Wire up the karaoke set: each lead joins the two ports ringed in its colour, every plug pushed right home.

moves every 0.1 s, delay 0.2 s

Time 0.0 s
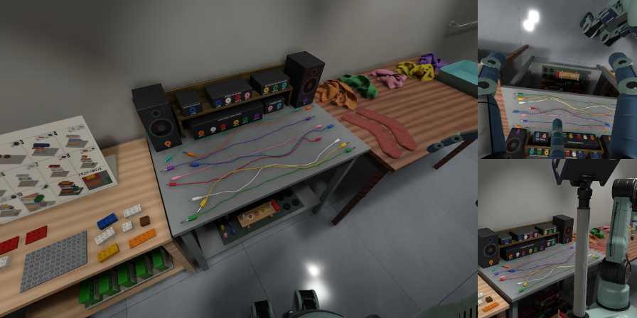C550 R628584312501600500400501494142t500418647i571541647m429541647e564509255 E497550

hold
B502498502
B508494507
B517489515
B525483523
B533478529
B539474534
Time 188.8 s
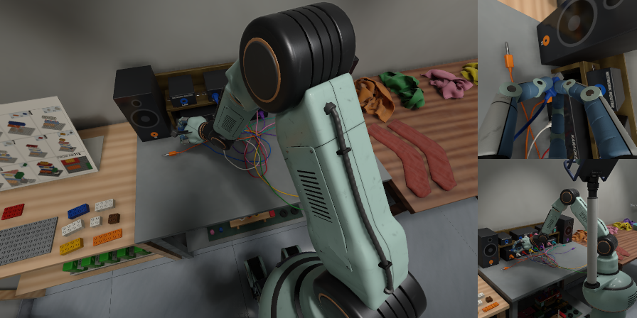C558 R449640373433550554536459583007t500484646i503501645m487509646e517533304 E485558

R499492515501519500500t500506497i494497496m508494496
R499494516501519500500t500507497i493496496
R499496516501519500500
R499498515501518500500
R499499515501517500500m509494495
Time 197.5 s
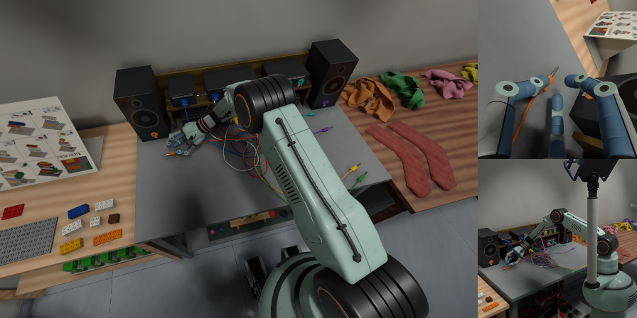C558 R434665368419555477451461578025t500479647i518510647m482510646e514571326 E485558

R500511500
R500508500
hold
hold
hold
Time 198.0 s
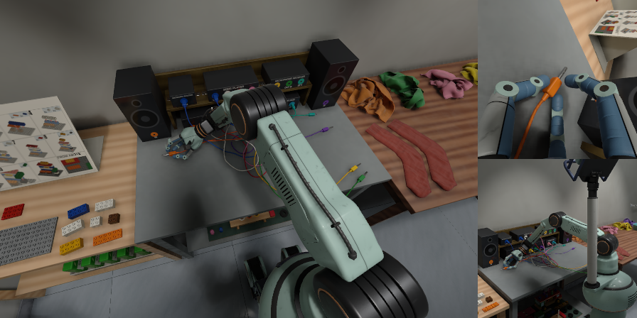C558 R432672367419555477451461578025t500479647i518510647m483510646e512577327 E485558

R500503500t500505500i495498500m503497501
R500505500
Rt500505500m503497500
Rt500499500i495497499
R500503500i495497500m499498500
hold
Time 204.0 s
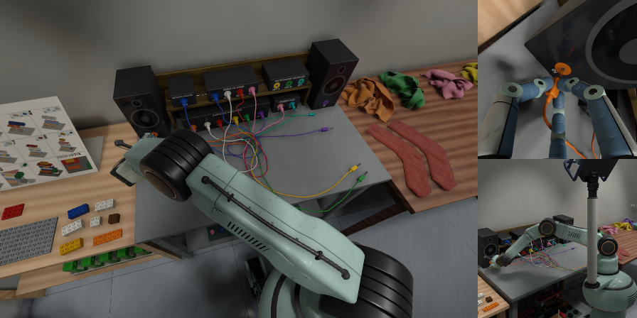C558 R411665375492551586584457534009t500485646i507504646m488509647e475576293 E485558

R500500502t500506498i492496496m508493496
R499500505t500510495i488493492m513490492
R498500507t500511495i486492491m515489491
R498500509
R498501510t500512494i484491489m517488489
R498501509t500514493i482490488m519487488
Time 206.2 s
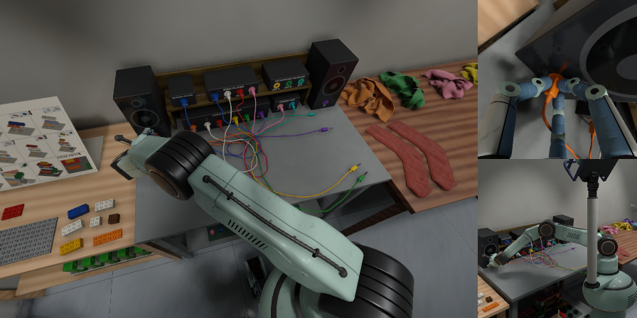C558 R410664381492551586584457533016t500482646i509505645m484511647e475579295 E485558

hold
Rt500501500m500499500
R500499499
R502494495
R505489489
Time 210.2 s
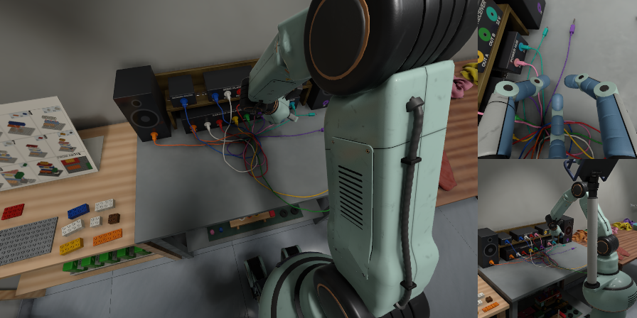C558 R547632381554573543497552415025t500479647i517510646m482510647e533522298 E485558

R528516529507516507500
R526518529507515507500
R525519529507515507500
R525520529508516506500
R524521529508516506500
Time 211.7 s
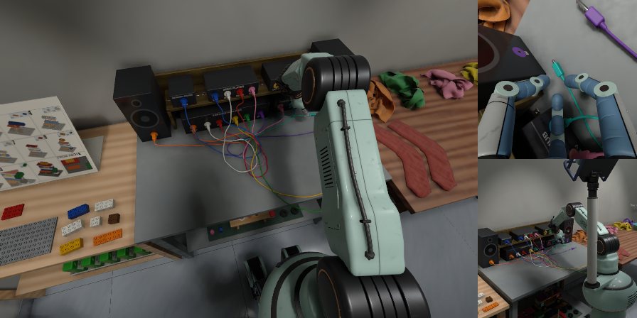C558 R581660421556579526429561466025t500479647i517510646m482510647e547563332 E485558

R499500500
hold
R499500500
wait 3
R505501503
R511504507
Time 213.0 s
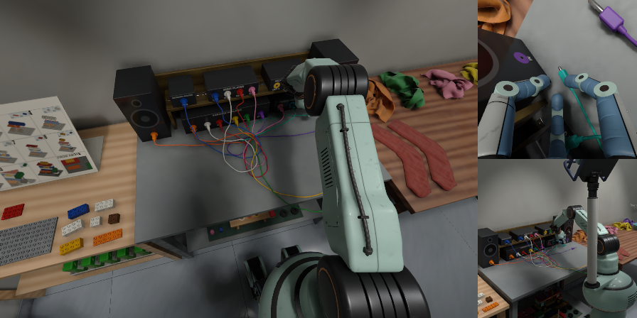C558 R588664425556579526429561466025t500479647i517510646m482510647e551568334 E485558

R502514500
R501510500
R500507500
R500504500
Ri500502501
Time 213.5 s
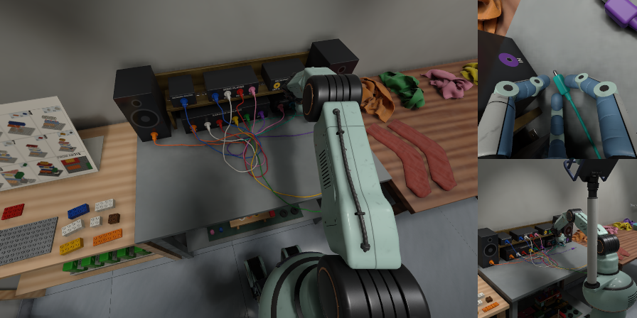C558 R589672426556579526429562466023t500479647i518509646m483509646e552575336 E485558

Rm499503501
Ri500503501m498504501
Rt500505500i496500501m503501501
R501504500m504500501
R501505500t500505500i496500501
Rt500505500i495500501m504500501
Rt500505500i500503501m499503501
Rt500505500i500503500
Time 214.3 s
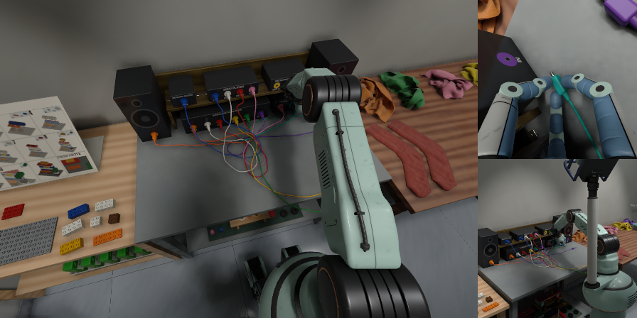C558 R589672426556579527429562466015t500484647i514505646m486505646e552576337 E485558

R501504500t500502499i495501499m504501499
Rt500505497i491498497m508498497
Ri490497496
Rt500506497m509498497
Ri490497495m509497496
R501502499t500507496i489497495m510497495
R501497497
R502490492
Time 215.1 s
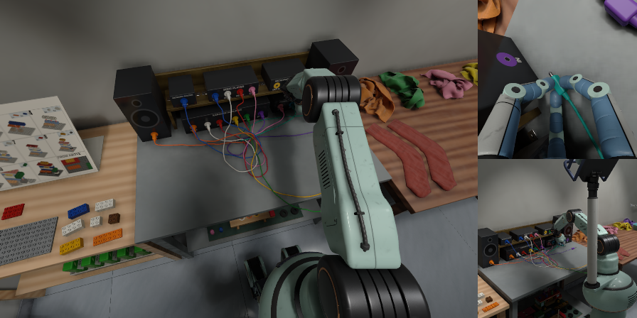C558 R589672426556579527429562466010t500487647i513504646m488505646e552576337 E485558

R504482482t500504498i488497495
R503477473t500503499
R497469473m510497495
R489462479
R483462492500499500500
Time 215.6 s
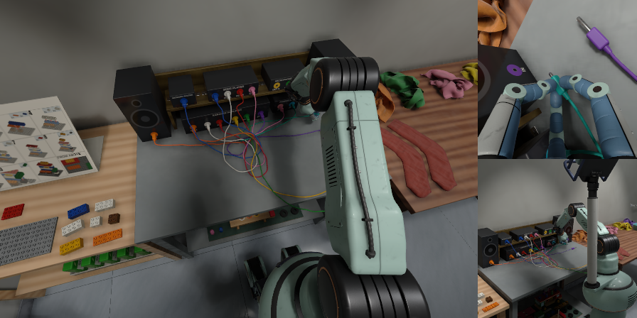C558 R590664417556579527429562466008t500490645i513504646m488505645e552564333 E485558

R482466504500497500500i488498494m511497495
R488479506500491500500
R495490503500485499500t500502499
R499496501500483499500
R499497501501482499500
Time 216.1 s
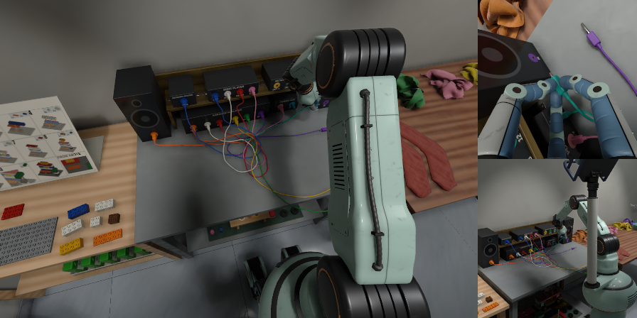C558 R583648415553578533433562460008t500490645i513504646m488505646e549548325 E485558

R499497501501482499500
R499496501501482499500m511497495
R499496501501482499500i487499494
R498496501501482500500
R499497501501483500500m511498495
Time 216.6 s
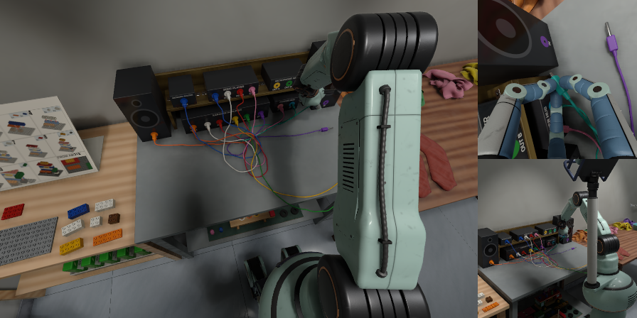C558 R582645416541576550452565441008t500490645i513504646m488505646e552541320 E485558

R499497502502483500500
R499497501502485500500
R499497501501487500500
R499497502501488500500
R500499501501491500500t500501500
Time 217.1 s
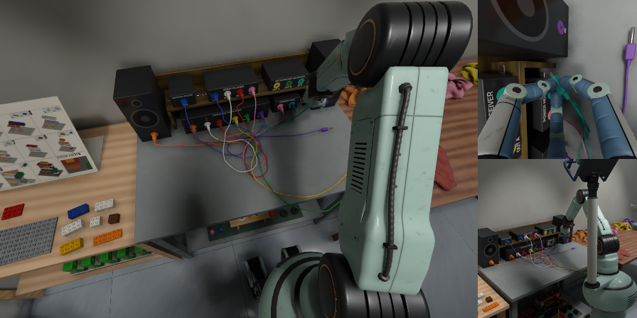C558 R581644417524575562473566430008t500490645i512505646m488505646e556536317 E485558

R500500500501494500500i487499494
hold
hold
hold
Ri486499494
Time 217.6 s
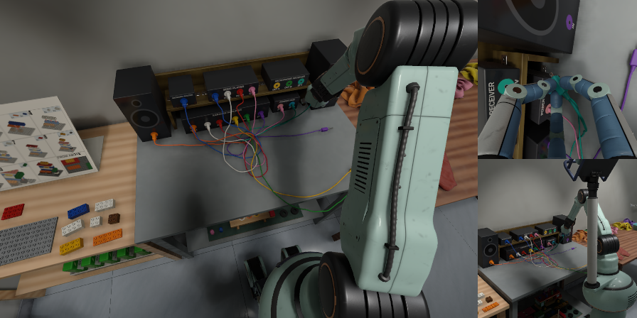C558 R580643417517575564481567428008t500490645i512505646m488505646e558536316 E485558

hold
hold
Rm512498495
R501500500
hold
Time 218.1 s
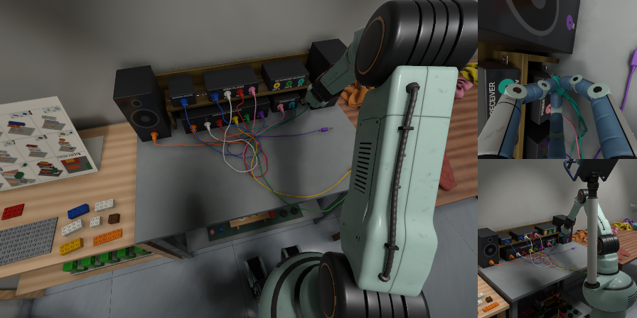C558 R580643417517575564481567428008t500490645i512505646m488506646e558536316 E485558

hold
hold
R499499500500498498500i486498493
R498498500500496495500
R497497501500494493500
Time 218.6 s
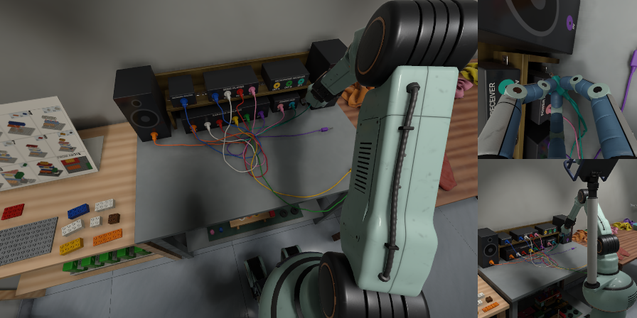C558 R581643417517574565482567428008t500490645i512505646m488506646e558536316 E485558

R496496502500492491500
R495495502500490488500m513498494
R494495503500489487500
R494496503500490487500
R495496503500490487500
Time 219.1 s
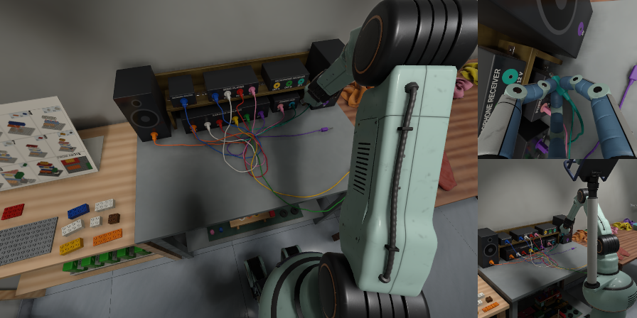C558 R579641418520571568504568427008t500490645i512505646m488506646e557535315 E485558

R495495504500489487500
R494495504500488487500
R495496505500489487500
R495497506500489487500
R496497506500489488500
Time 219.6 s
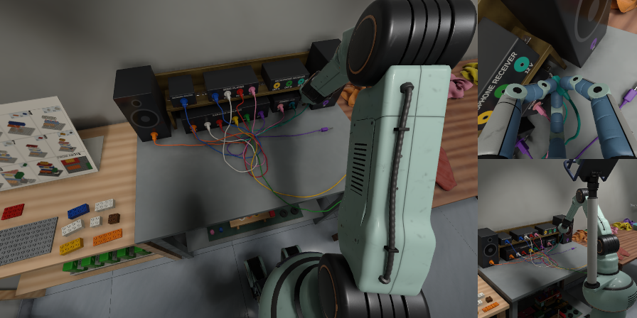C558 R576638420523566572536563431008t500490645i512505646m488506646e554535315 E485558

R496497506500489488500
R496497506501490488500
R496498506500490488500
R497499505500492490500
R498499505500493492500
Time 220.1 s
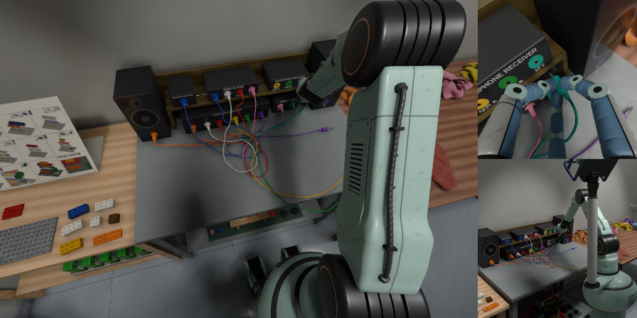C558 R573637423523560577563552441008t500491645i512505646m488506646e553536316 E485558

R498499506500496495500
R498500506500498498500
R499500504500499499500
hold
R500500500
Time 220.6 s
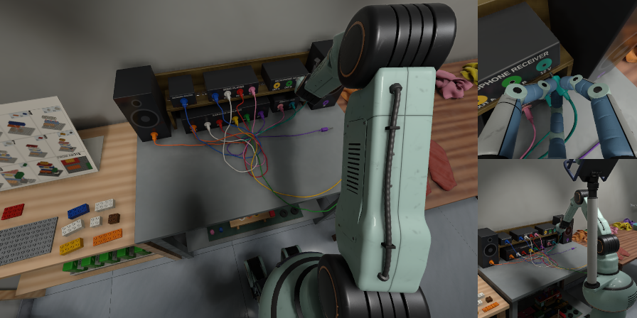C558 R572636426522558579573544447008t500491645i512505646m488506646e553537318 E485558

hold
hold
R499501502499501499500m513497494
R498501504498501499500
R497500506496502498500
R497499507496502498500
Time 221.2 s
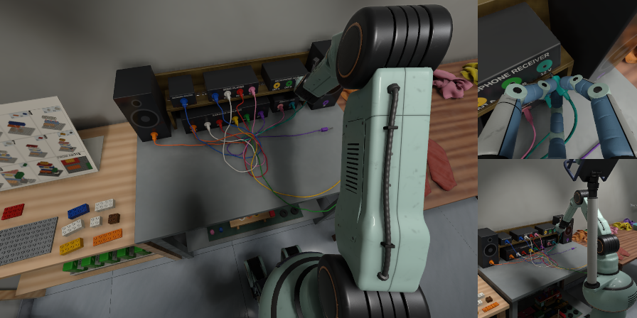C558 R572636427523558578573543446008t500491645i512505646m488506646e552538318 E485558

R496500508497501499500
R497500508498501499500
R498500507
R498500505
hold
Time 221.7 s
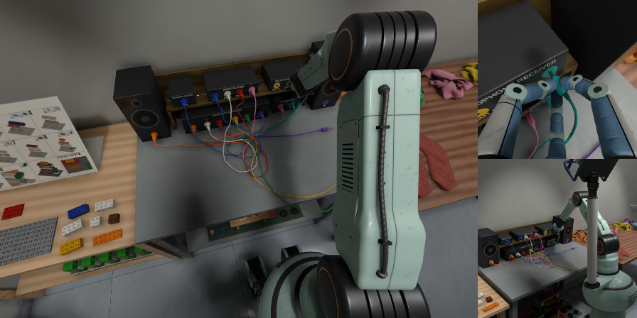C558 R570636431527562574572538442008t500491645i512505646m488506646e551540320 E485558

hold
hold
R500501504t500504498i480494489m520493489
R500501506t500509495i475491484m525490484
R500501506i475490483m525490483
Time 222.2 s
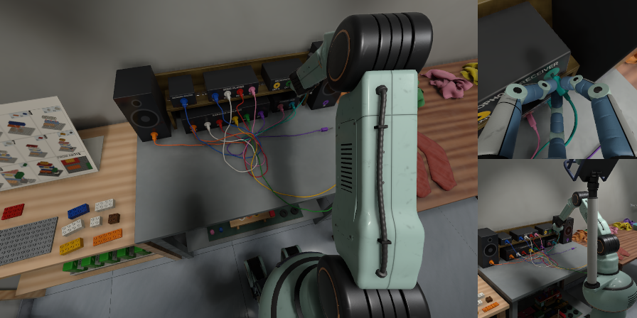C558 R570636432527561574572538442008t500491645i512506646m488506646e550541320 E485558

R500502506t500507496m525490483
R501503507i476491485m524491485
R501503508
R501503507t500506497
R501504507
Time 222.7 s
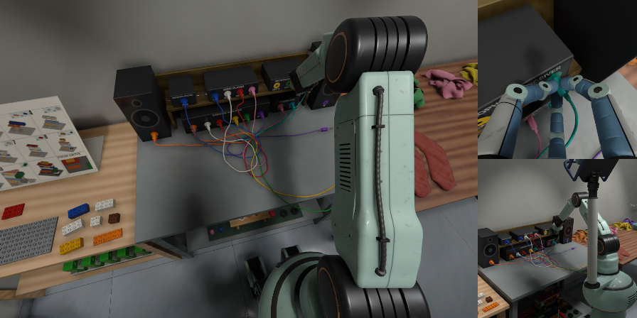C558 R570636434527561574573538443006t500493644i511506646m488506645e550542322 E485558

hold
Rt500510494i479488486m520489487
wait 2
R501502502t500505497i489494494m511494494
R500501499t500500501i499500500m501500500
R500501499t500497500i502502500m499502500
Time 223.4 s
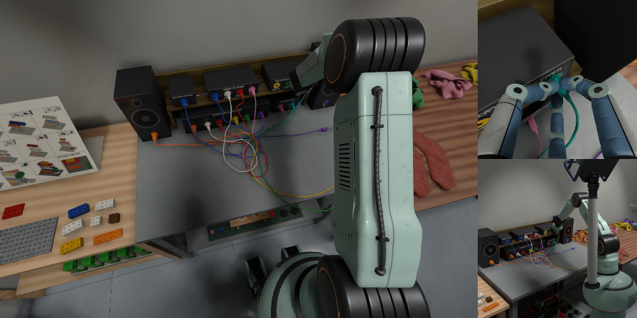C557 R570636435527561574572538442006t500494643i512506646m488506645e550543322 E485558

R500501498t500495500i503502500m497502500
R501501498t500495500i503502500m497502500
R501500498
Rm500501500
Rt500496501i500501500m500501500
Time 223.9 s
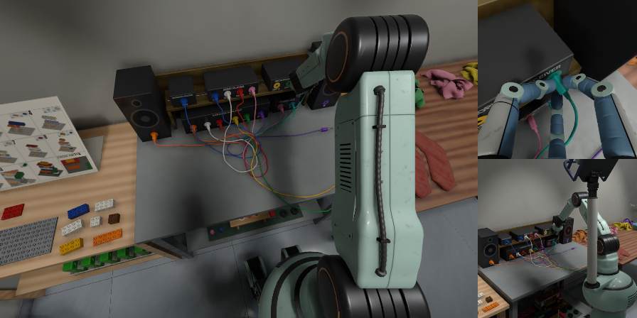C558 R570637433527561574573538442015t500488644i516508646m485508646e550542321 E485558

Rt500495502i500501500m499501500
Rt500495502
R500500499t500496501i501501500
R499497493t500497501
R497493486
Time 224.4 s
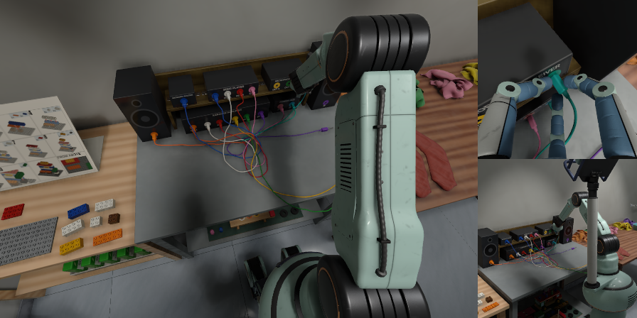C558 R570637433527561574572538442020t500483646i516509646m484509646e550542321 E485558

R498492475
R502494465
R508498458
R513503454t500499500i501501500m499501500
R517506452498501495500
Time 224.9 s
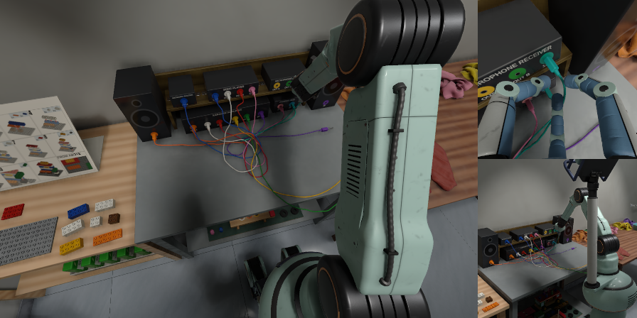C558 R570633420527561574573538443023t500481646i517510646m483510646e550534315 E485558

R518509452496503490500
R518512453494504487500
R519514455493504485500
R520516455492504484500
R519517457492504485500
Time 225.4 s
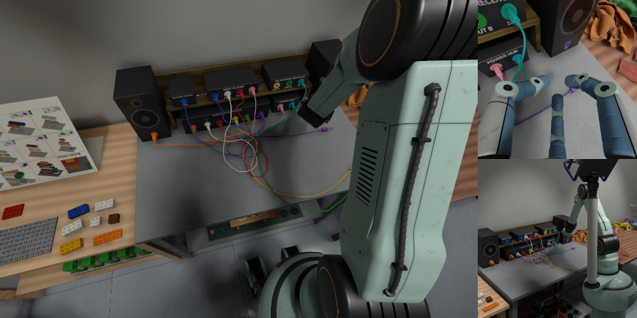C558 R579638394538560570575524438025t500480646i518511646m483510646e551526306 E485558

R520519458491504486500
R520521458490505486500
R520522458489505487500
R520523459488504487500
R520522461488504488500
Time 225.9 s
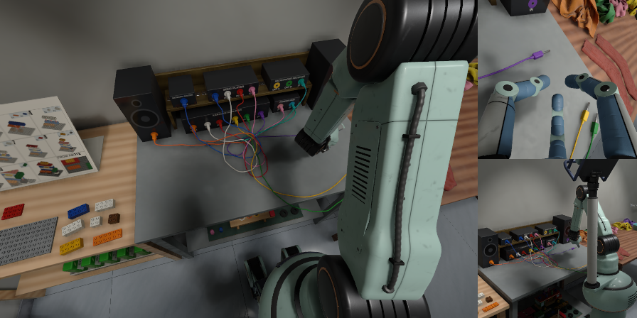C558 R591648370559558557573493432025t500480646i518511646m482510646e550528309 E485558

R520521462488504490500
R519519465489504492500
R516516470491503493500
R512512477494502496500
R510510482497501498500
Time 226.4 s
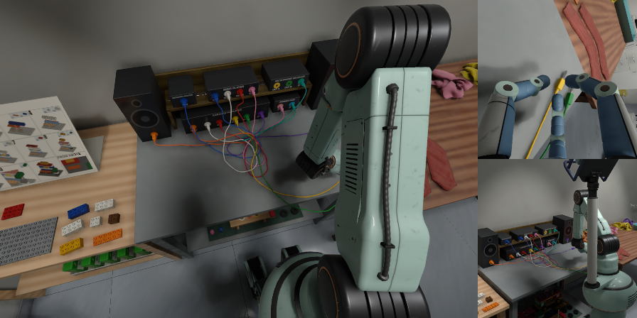C558 R602660349573555540564465432025t500480646i518511646m482510646e552538318 E485558

R506505490
hold
R500500499
hold
R501500501
R506500504499501502500
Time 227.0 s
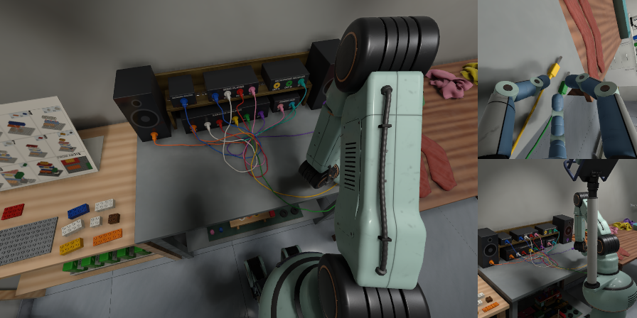C558 R606663342575555537562461432025t500480646i518511646m482510646e554542321 E485558

R513500506498501504500
R519502509497501506500
R522505511497500507500
R519509509498500506500
R513513506
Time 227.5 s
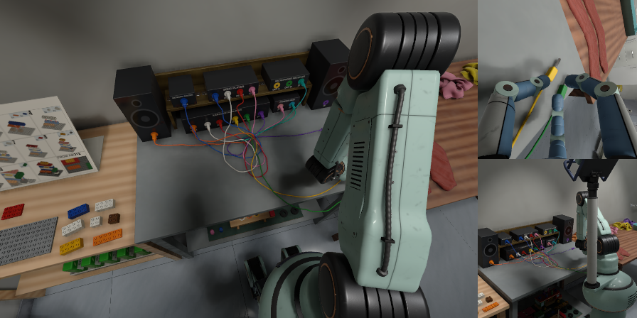C558 R611664345572560535564462433025t500480646i518511646m482510646e559540319 E485558

R507515503499500501500
R502514501
R500510501
R500507500
R500504500
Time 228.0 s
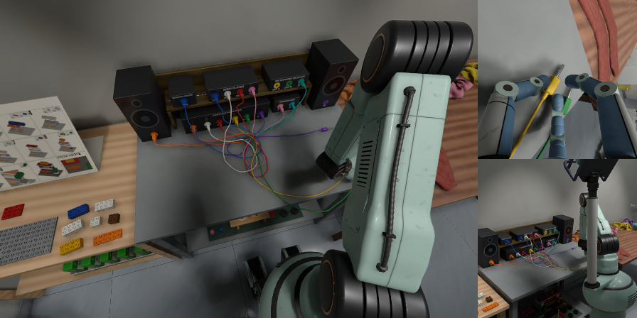C558 R617670348569564533566464434025t500480646i518511646m482510646e566544321 E485558

hold
Rt500498501
Rm499500501
Rt500503501i496497500m503498501
R500503499
R501504499t500504500m504497500
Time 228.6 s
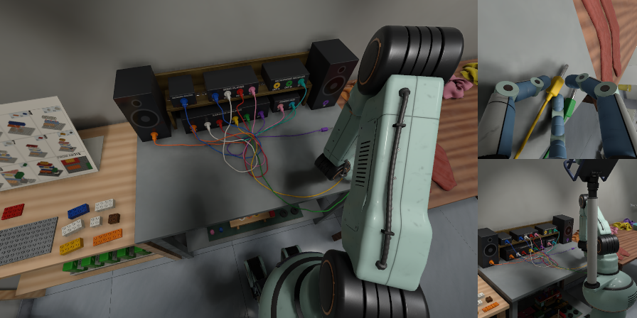C558 R617672348569564533566464434024t500481646i518511646m483511646e566546323 E485558

Rt500504500i496498500m504496500
Rt500498501i496498500m500498500
Ri496498500
R500503500i495497500
R500503500i495497500
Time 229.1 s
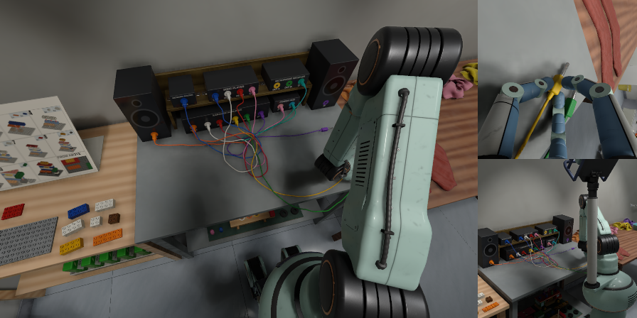C558 R617672348569564534566464434014t500486646i513507647m487510647e566546323 E485558

Ri495497500
Rt500499500i498499499m501497499
Rt500503499i494497496m506494497
R500502500500500501500t500507497i490495493m510492494
R497495500i490494493
R493487502500498500500i490494494
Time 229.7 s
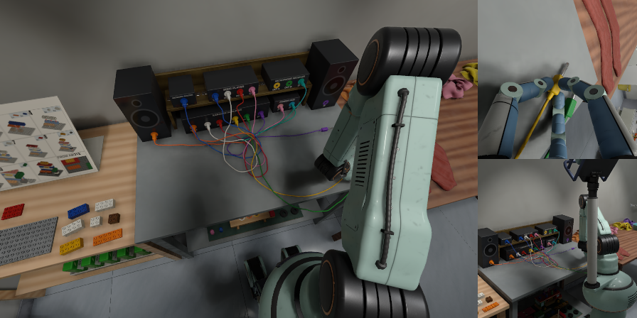C558 R617673348569564533565464434012t500485646i509505647m487510647e566546323 E485558

R486479506500492499500t500506498i495497498m507494496
R478474509500487499500t500505498i498499499m506495497
R471472513501484499500
R467473517501482498500
R464474520501481498500i498498498m507494496
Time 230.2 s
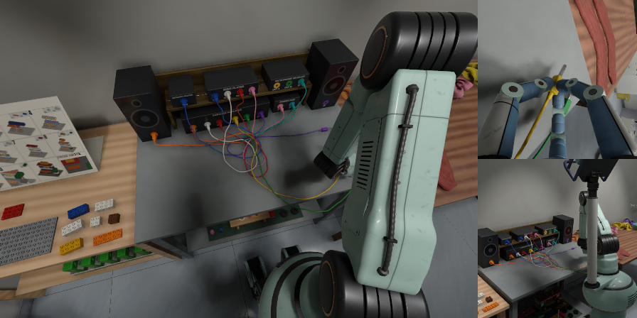C558 R611664351565564541572464441009t500485646i506503645m487509646e562538318 E485558

R465476521501482498500t500506497i497497498
R466478522501482499500i498498499
R466478525502481499500m506494497
R466479527502481499500i497498499m507493496
R467480528502481499500t500507497i496497498m508493496
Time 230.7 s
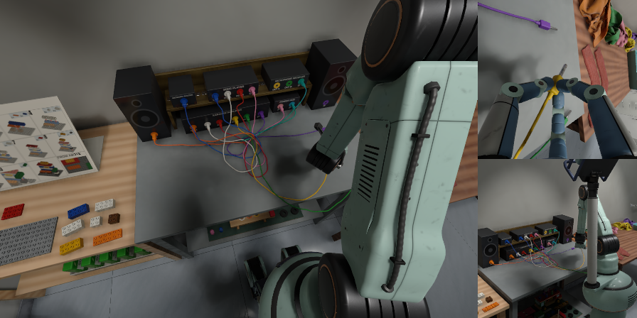C558 R591650362550561562587462468009t500486646i506503645m487509646e554527308 E485558

R468481530502481499500t500508496m509492494
R468483531502481500500
R469484533502481500500m509492495
R470486534503481500500m508492495
R471489536503481500500
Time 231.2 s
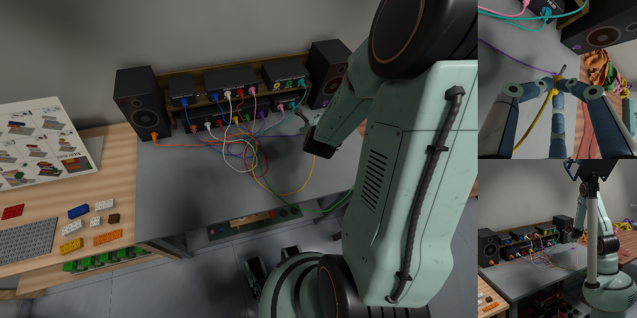C558 R572639378526557578592460499008t500486646i506503645m488509646e551521301 E485558

R471492537502481500500
R473496539502481500500
R476499539502482500500
R481504536502487501500
R486506532501492501500
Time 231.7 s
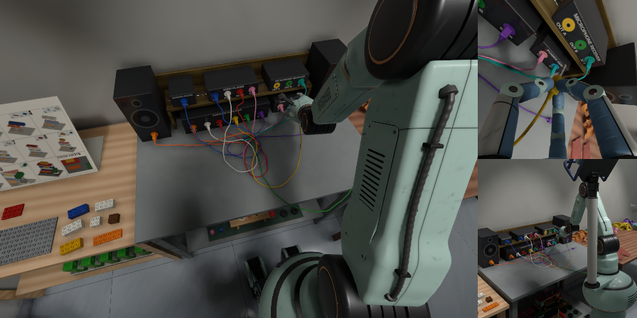C558 R555633398498553585586458529008t500486646i506503645m487509646e551524304 E485558

R490506526
R494505519
R497503510t499506497i499498499m507492496
Rt500505498i500499500m505493497
R500500500
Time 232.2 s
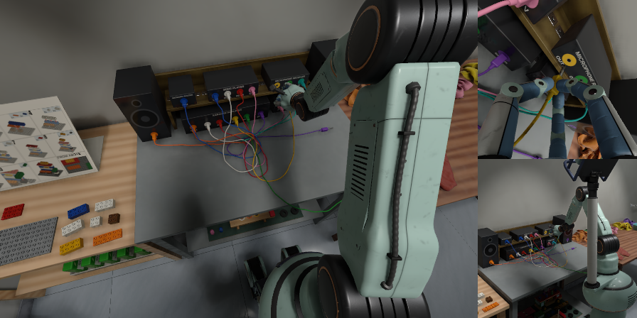C558 R547635414486552584581458540008t500486646i506503645m487509646e551531312 E485558

Rt500506497
hold
R501500502500501500500
R501501504499502500500
R500500506497503500500
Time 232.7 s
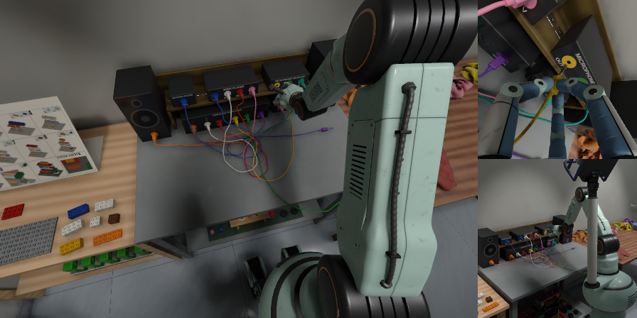C558 R546636415486552584581458540009t500485646i507503646m487508647e551532313 E485558

R499500507497503499500
R498500507498502499500
R498500507499501500500
R498500506
R499500505
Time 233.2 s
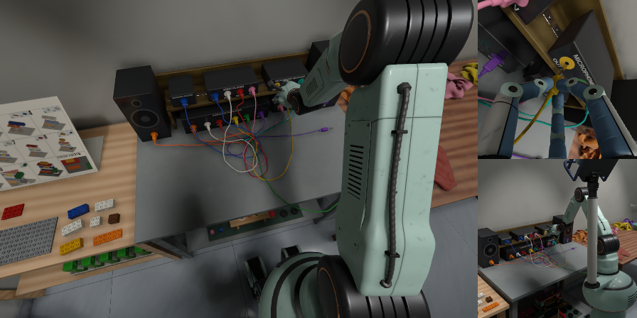C558 R546636418490555583583459538009t500485646i507503646m487508647e550533313 E485558

hold
hold
hold
R499500502t499509496i496496497m509491494
R498500505t499512494i491494494m514488491
R498500508t499513494
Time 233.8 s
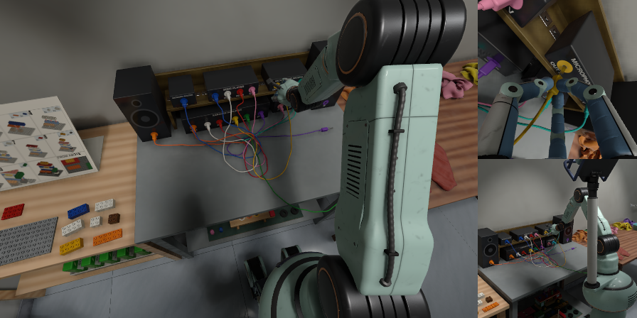C558 R546636420490555583583459538009t500485646i507503646m487509647e550533314 E485558

R498499509t499513493i492494495
R498500509t499514493i492494495m515488491
R498501508t499514493m515488490
R498501508t499515492i490493494m517487489
R498501509t499517491i488492492m519486487
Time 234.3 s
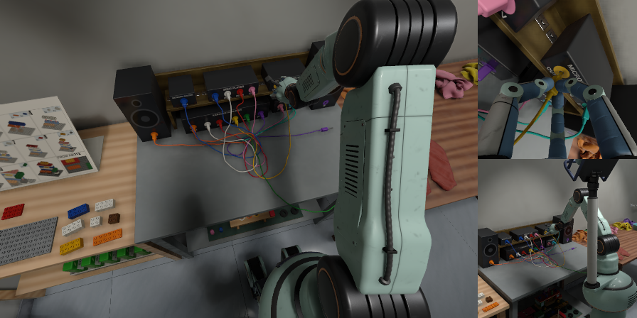C558 R545635424490556583583459538007t500486646i505502645m487508646e549535316 E485558

R498501509t499518490i488491491m520485486
R498501508t499518490
R498501506t499517490i488491492
R498501507
hold
